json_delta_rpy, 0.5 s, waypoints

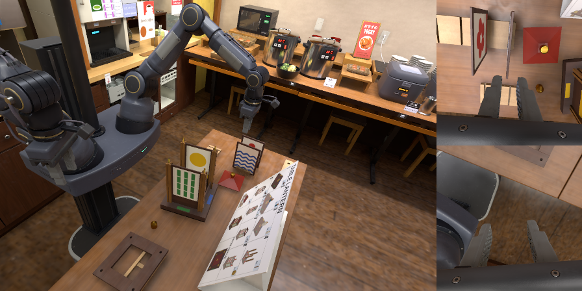R 241 -282 312, 0 0 -100, 45 -89 0, 42. L 522 300 244, 0 2 -100, 0 -100 -2, 18. Base. Camera 733 -510 772, -30 74 -61, 89 45 11

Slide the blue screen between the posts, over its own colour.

{"right": {"position": {"x": 0.0, "y": -0.1, "z": 0.0}}, "left": {"position": {"x": 2.5, "y": 3.1, "z": -71.2}}, "base": {"forward": 0.0, "left": 0.2, "turn_left": 0.0}}
